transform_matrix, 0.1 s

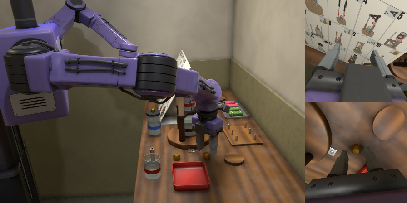R 563 -176 38, 0 0 -100, 45 -89 0, 42. L 556 270 187, 71 -4 -71, -5 -100 0, 80. Camera 173 -906 541, 25 90 -36, 95 -29 -7
right matrix: 0.891 0.455 0.000 0.563 0.455 -0.891 -0.002 -0.176 -0.001 0.002 -1.000 0.038; gripper: 0.042
left matrix: 0.707 -0.055 0.706 0.556 -0.036 -0.999 -0.041 0.270 0.707 0.003 -0.707 0.187; gripper: 0.080

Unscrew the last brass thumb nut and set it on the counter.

right matrix: 0.927 0.375 -0.001 0.562 0.375 -0.927 -0.002 -0.167 -0.002 0.002 -1.000 0.108
left matrix: 0.706 -0.055 0.706 0.556 -0.036 -0.999 -0.041 0.270 0.707 0.003 -0.707 0.187
